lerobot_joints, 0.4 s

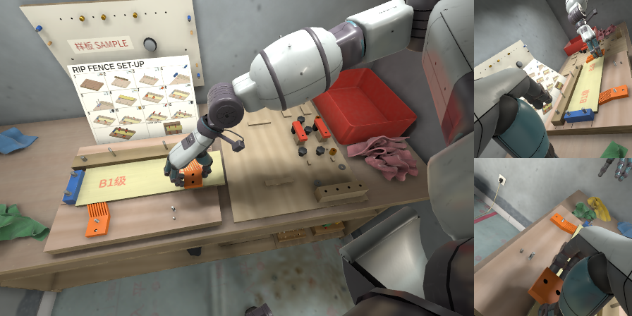R joints 112 51 -120 125 87 -30 -14, 493 -66 117, 0 1 -100, 13 99 1, 49, tips 22 25 153, 30 97 155, 5 92 153. L joints 84 77 -74 78 144 -74 -87, 636 511 241, 9 -33 -94, -22 91 -34, 119, tips 21 14 152, 30 -130 154, 6 -130 154. Torso joints 529. Base. Head -27 54. Camera 143 -34 655, 53 -27 -81, -46 -89 0
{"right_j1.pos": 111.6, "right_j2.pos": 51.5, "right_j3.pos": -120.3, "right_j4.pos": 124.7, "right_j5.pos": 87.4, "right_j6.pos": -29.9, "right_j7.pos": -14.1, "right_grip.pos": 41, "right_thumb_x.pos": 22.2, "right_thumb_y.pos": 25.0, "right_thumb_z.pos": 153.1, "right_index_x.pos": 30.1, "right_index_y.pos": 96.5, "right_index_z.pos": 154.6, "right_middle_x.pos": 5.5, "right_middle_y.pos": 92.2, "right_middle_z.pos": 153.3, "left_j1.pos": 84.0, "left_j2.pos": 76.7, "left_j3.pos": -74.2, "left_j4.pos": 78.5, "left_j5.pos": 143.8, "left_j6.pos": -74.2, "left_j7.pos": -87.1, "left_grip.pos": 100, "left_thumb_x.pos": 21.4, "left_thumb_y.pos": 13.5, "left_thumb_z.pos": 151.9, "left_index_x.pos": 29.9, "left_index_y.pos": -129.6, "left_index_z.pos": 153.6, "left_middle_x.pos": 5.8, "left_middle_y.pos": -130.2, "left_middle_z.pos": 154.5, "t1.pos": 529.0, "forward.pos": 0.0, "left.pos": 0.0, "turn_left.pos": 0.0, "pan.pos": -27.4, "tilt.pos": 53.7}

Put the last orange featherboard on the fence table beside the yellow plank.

{"right_j1.pos": 106.0, "right_j2.pos": 43.1, "right_j3.pos": -116.9, "right_j4.pos": 128.0, "right_j5.pos": 68.5, "right_j6.pos": -30.9, "right_j7.pos": 7.6, "right_grip.pos": 29, "right_thumb_x.pos": 25.8, "right_thumb_y.pos": 51.2, "right_thumb_z.pos": 146.9, "right_index_x.pos": 29.4, "right_index_y.pos": 75.4, "right_index_z.pos": 150.6, "right_middle_x.pos": 5.7, "right_middle_y.pos": 85.6, "right_middle_z.pos": 151.5, "left_j1.pos": 83.9, "left_j2.pos": 76.7, "left_j3.pos": -74.2, "left_j4.pos": 78.5, "left_j5.pos": 143.8, "left_j6.pos": -74.0, "left_j7.pos": -87.2, "left_grip.pos": 100, "left_thumb_x.pos": 21.4, "left_thumb_y.pos": 13.5, "left_thumb_z.pos": 151.9, "left_index_x.pos": 29.9, "left_index_y.pos": -129.6, "left_index_z.pos": 153.6, "left_middle_x.pos": 5.8, "left_middle_y.pos": -130.1, "left_middle_z.pos": 154.5, "t1.pos": 529.7, "forward.pos": 0.0, "left.pos": 0.1, "turn_left.pos": 0.0, "pan.pos": -27.3, "tilt.pos": 53.7}
